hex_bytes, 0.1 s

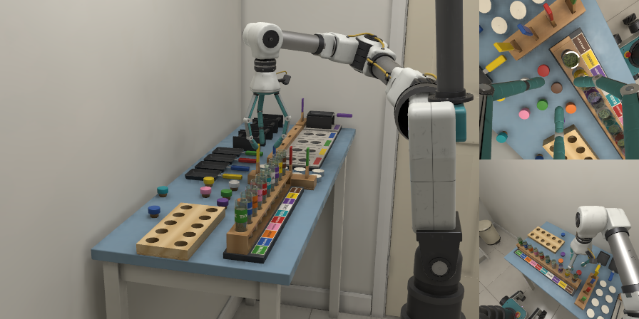R 69 461 1685, 1 100 0, 18 0 -98, 51, tips 0 -32 199, 28 16 199, -27 16 199. Base. Camera 1467, 0 29 96, 100 0 0

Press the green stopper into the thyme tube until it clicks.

6ED8118727EB7EC7F0B55800800800800800800800800800800800800
